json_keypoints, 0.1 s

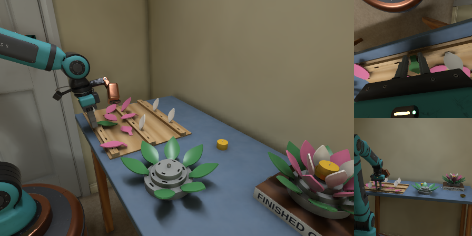R 400 -19 35, 13 -2 -99, 11 99 -1, 26. Camera 204 -792 406, 56 71 -42, 79 -61 2
{"arm": {"points": [384.0, -15.8, 154.2, 397.7, -41.3, 35.5, 402.6, 4.2, 35.1]}}

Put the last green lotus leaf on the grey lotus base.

{"arm": {"points": [402.7, -17.5, 176.7, 402.8, -58.2, 57.1, 411.0, 20.0, 56.4]}}
